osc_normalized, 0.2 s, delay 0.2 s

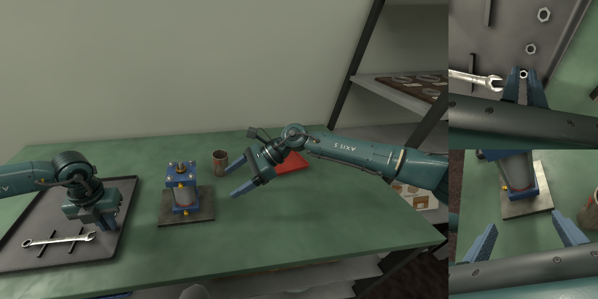R 492 -84 94, -1 77 -64, 100 0 -1, 85. L 445 264 18, 0 1 -100, 6 -100 -1, 13. Base. Camera 115 -11 501, 79 -10 -61, -13 -99 0

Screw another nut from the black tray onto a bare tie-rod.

[0.000, 0.000, 0.000, 0.000, 0.000, 0.000, -0.55, 0.000, 0.000, 0.226, 0.007, -0.002, 0.115, 0.83, 0.000, 0.000, 0.000]
